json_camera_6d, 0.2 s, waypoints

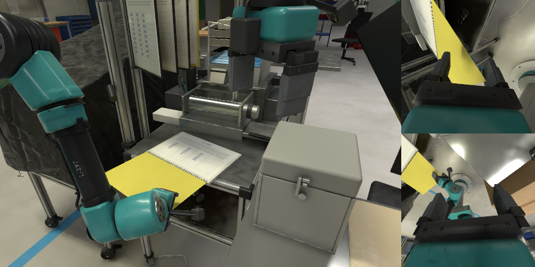R 86 -57 332, 2 88 48, 44 43 -79, 94. L -92 205 672, 13 22 97, -26 95 -18, 67. Camera 517, -2 -88 -48
{"right": {"position": [0.086, -0.057, 0.332], "rotation": [0.897, -0.228, 0.379, 0.442, 0.427, -0.789], "gripper": 0.094}, "left": {"position": [-0.092, 0.205, 0.672], "rotation": [0.958, 0.223, -0.181, -0.255, 0.950, -0.182], "gripper": 0.067}}

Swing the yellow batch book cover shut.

{"right": {"position": [0.085, -0.057, 0.332], "rotation": [0.897, -0.228, 0.379, 0.442, 0.426, -0.789], "gripper": 0.094}, "left": {"position": [-0.089, 0.171, 0.658], "rotation": [0.943, 0.296, -0.150, -0.321, 0.928, -0.188], "gripper": 0.051}}
